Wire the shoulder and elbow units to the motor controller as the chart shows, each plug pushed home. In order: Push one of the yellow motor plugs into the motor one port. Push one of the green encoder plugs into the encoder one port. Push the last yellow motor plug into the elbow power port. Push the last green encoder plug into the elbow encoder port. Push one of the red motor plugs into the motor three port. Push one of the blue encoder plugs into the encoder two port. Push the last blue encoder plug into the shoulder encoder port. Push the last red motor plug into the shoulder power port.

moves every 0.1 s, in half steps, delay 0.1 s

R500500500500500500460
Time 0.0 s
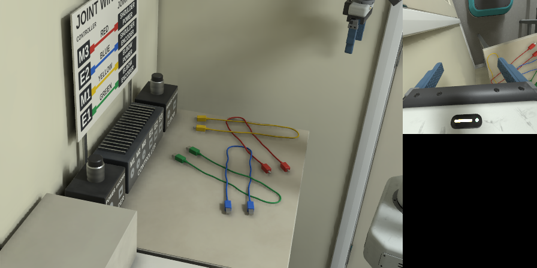C530 R617650645500600500458500409110e660584563

R486506497501498502460
R465518493502498504460
R436532487502494506460
R410546485504490509460
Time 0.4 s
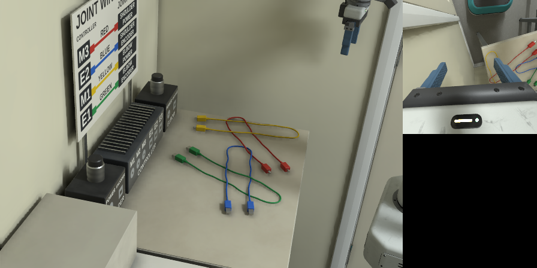C530 R612652644498600501459500409090e660584564

R395552481505488513460
R390556480506490515460
R390554480506490515468
R390554480504488516500
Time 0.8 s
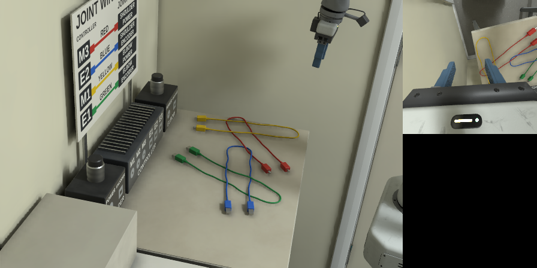C530 R590663640490599504467500406054e656584568

R389554478504488516500
R390554480504488516500
R390554480504488516500
R390554480502488516500
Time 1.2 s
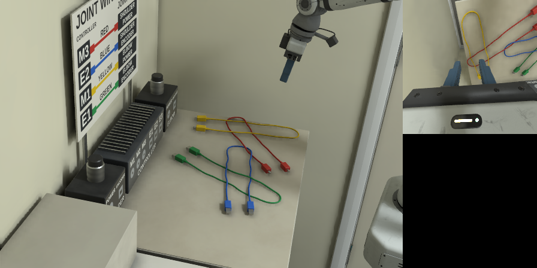C530 R567675635479598506475500403036e646586574

R390554480503488518500
R390556480504488516500
R390556480502488516500
R390554480502488516500
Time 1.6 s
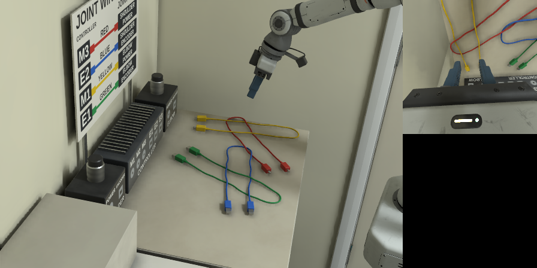C530 R541688630467594505485500401036e629591582

R398552483502490514500
R410550485502490514500
R432540491
R455526497500496506500
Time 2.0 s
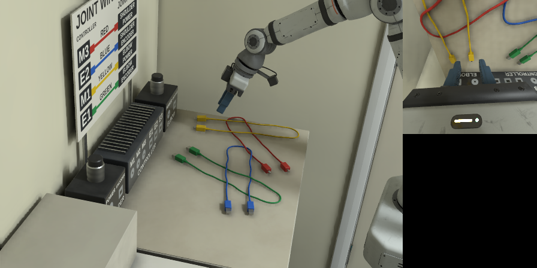C530 R522699627459591503491500400036e616598586

R476512499
R491506499501500502500
hold
hold
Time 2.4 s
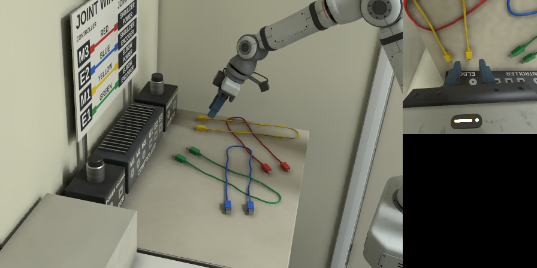C530 R519701627458591503492500400036e614600587

R501500502500500500493
R496510502
R491522504
R484536504
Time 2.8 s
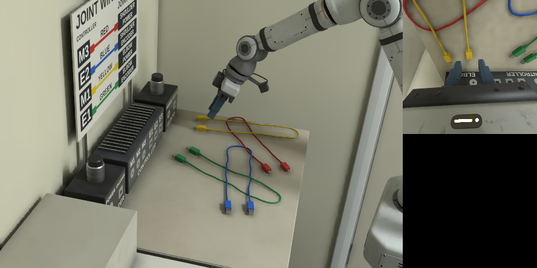C530 R519702627458591503492500400029e613600587

R483544505
R480546504
R482542503
R487530501
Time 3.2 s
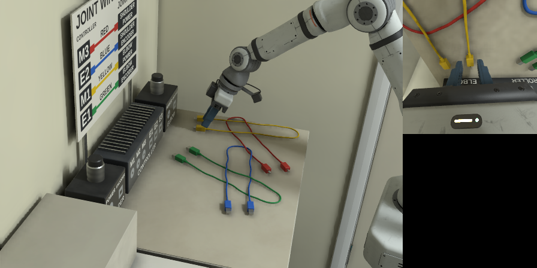C530 R515711628458591503492500400029e607604590

R492518501
R496508500
hold
hold
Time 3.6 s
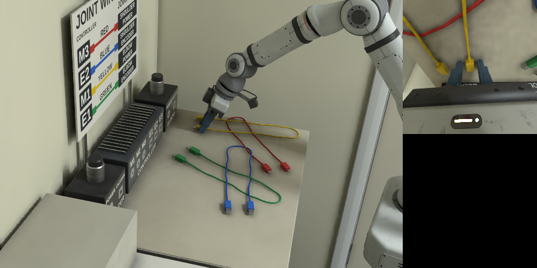C530 R513715628458591503492500400029e604607591

R502500499500500500471
hold
hold
hold
hold
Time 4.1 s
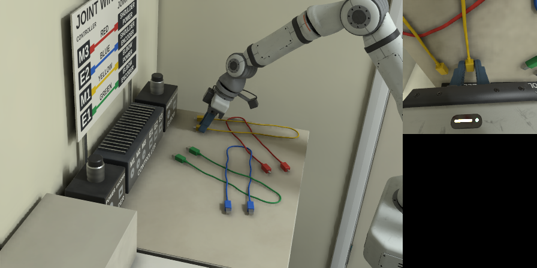C530 R513715628458591503492500400016e604607591

hold
hold
hold
R498476496
R497448488500502500500
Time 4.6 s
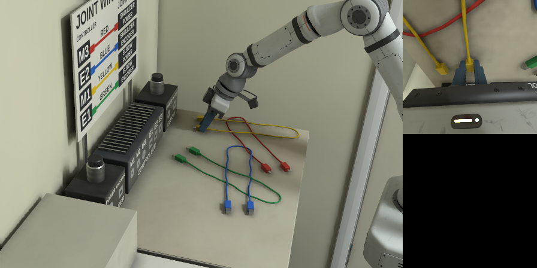C530 R513714628458591503492500400015e605607591

R493418473
R488408455500504500500
R482418430500504500500
R477442408500504500500
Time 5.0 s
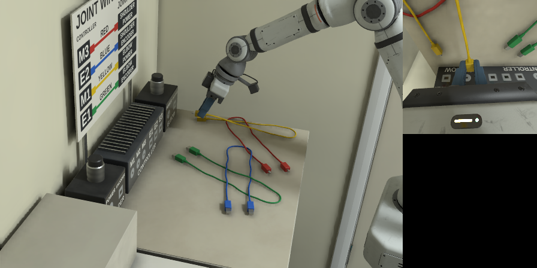C530 R511698621458591505489500401015e610602586

R473472392500504500500
R471492387500504500500
R470502385500504500500
R470504385498504501500
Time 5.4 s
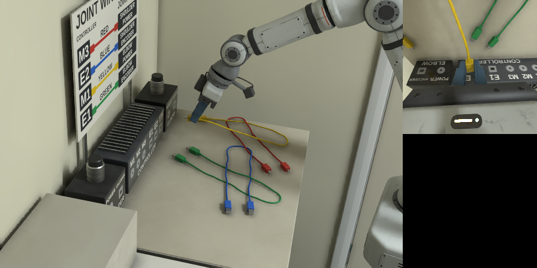C530 R505693594458591507486501401015e610598573

R470504385498504501500
R470506385500504500500
R472506384500504500500
R473506386
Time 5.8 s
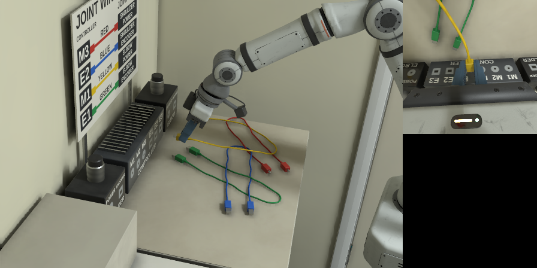C530 R500694573459591508483501401015e608599566

R469510387498504501500
R463522394
R458538418500502500500
R459552448500502500500
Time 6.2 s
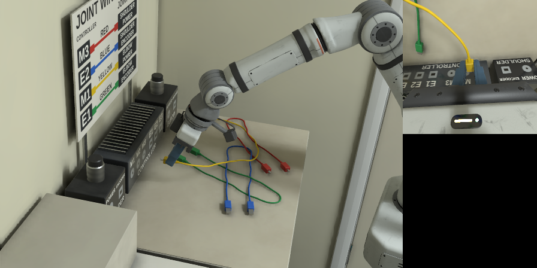C530 R492698548459591509480501402015e599606554

R469546476
R480530493
R484512504
R485506506
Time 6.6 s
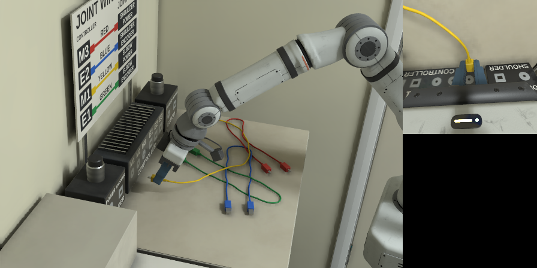C530 R487706545459591509480500402015e593611552

R488500503
hold
hold
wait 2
R483498511
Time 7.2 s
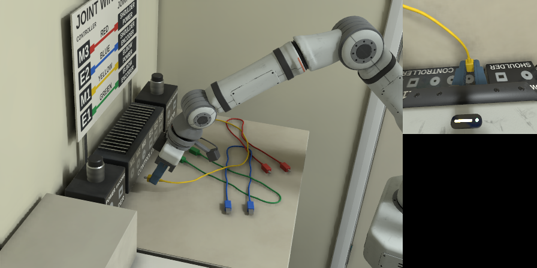C530 R485706545459591509480500402015e592612552

R468498522
R465498519
R473498509
R482498503501502502500
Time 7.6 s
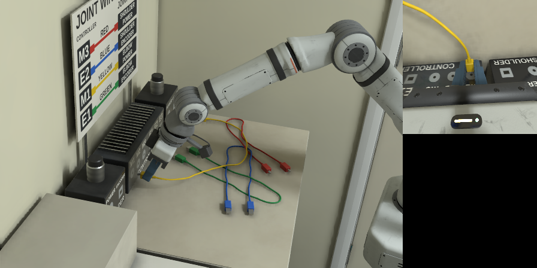C530 R479706549459591509480500402015e588616553

R484500504
R486500503
R486500503
R483500505
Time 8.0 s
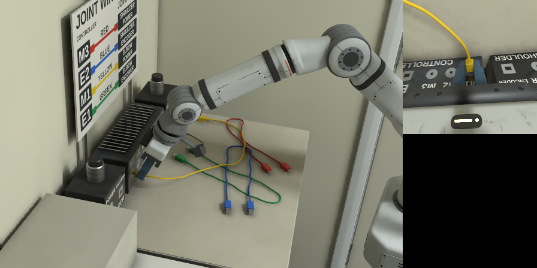C530 R476705549459591509479500402015e586618553

R481500506
R483500505
hold
hold
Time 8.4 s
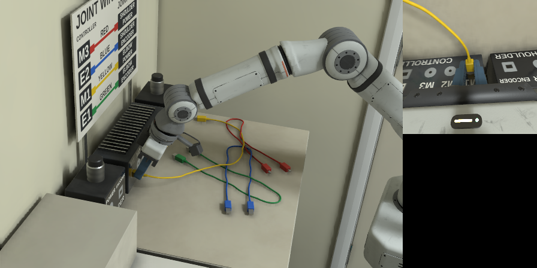C530 R475705549460591509479500402015e584620554

R496500502
R504500500
R506500500
hold
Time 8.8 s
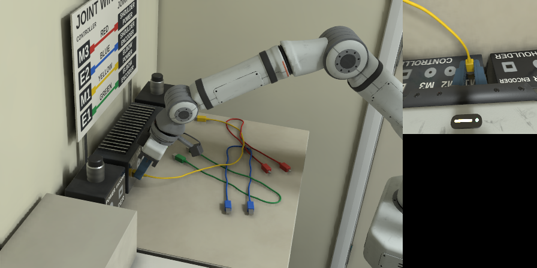C530 R475705549458590509479500402015e585618554

hold
R506500500499500498515
R506500500499500498510
hold
R502498499
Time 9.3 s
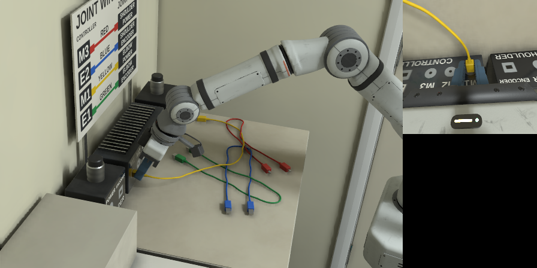C530 R475706549458591509479500402023e586618554

R504488500500500500511
R514470498
R533450506500506500500
R554440521500516500500
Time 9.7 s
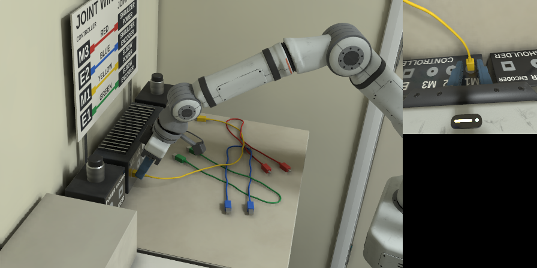C530 R477703549458591509479500402032e587616554

R570448545500526500500
R576470564500532500500
R574492575500536500500
R572504581499536498500
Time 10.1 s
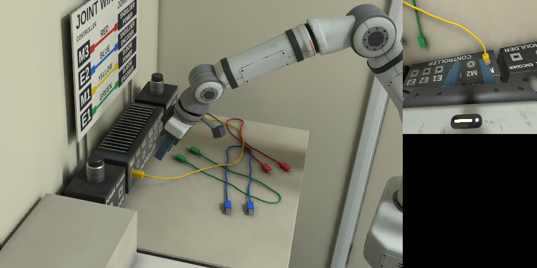C530 R490693558460590516463500407036e599605556

R565516579501534497500
R549532571502530499500
R528536553500522500500
R514530535499512498500
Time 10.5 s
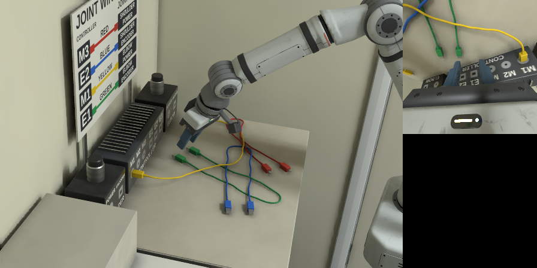C530 R503696574465590525441500419036e606600561

R505518517
hold
hold
R500500500
